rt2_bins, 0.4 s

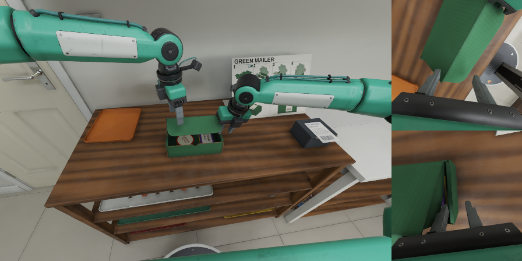R 559 -161 94, 17 15 -97, 14 -98 -13, 35. L 540 27 204, -2 -3 -100, -94 -35 3, 67. Base. Head -5 45. Camera 135 -7 527, 71 -6 -71, -8 -100 0

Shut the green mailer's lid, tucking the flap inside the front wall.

0 128 128 128 128 128 128 172 129 99 125 134 126 73 90 128 128 128 128 128
